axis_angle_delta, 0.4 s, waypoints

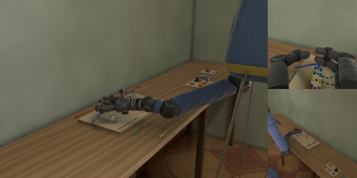R 792 32 99, 96 24 -13, 25 -97 3, 13, tips 0 -19 159, 15 17 160, -15 17 160. Base. Camera -66 1033 604, 52 -80 -31, -84 -54 0

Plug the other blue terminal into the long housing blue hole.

position: -0.2 0.0 -0.8; rotation: -0.12 0.71 -0.70 0.1; gripper: 1.3; thumb: 0.0 -0.1 0.0; index: 0.0 0.1 0.0; middle: 0.0 0.0 -0.1
base: 0.0 0.0 0.0
